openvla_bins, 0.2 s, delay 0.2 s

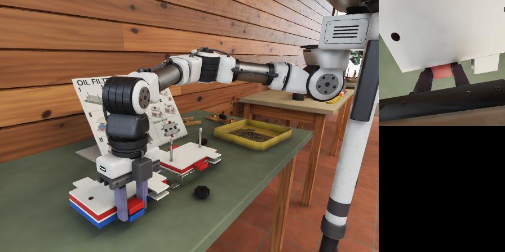R -113 163 474, -2 96 28, 63 -20 75, 36. Base. Camera 346, 2 -96 -29

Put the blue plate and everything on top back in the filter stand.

134 106 131 128 128 128 60 128 128 128
